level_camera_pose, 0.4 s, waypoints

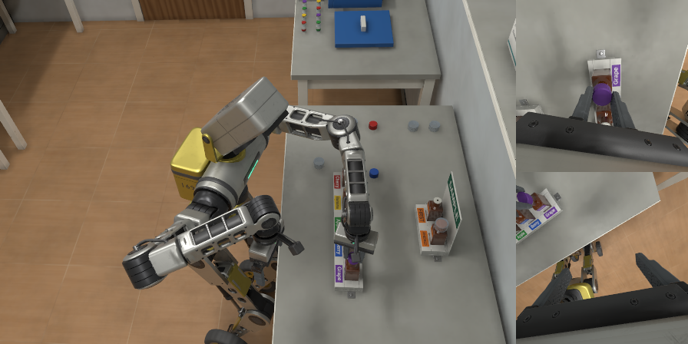R -58 1144 674, 0 100 0, -38 0 -93, 110. L 176 1332 790, 0 100 0, -93 0 37, 31. Base. Camera 1469, -6 76 64, 100 8 0
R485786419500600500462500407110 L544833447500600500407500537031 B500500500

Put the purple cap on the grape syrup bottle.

L544835448500600500407500537021
